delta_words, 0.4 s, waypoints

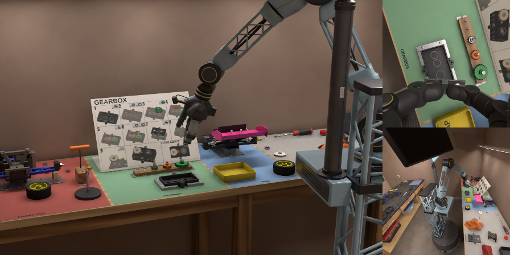R -16 665 2047, -32 94 13, -1 -14 99, 3, tips 0 -16 158, 30 109 170, 0 10 160, -30 118 162. Base. Camera 1720, 0 29 96, 100 0 0

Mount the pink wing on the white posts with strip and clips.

R right 84 up 17 away 86 tipnear 6 cw 28 tipleft 2 close 3t500503499i500501500m500496498r500500500
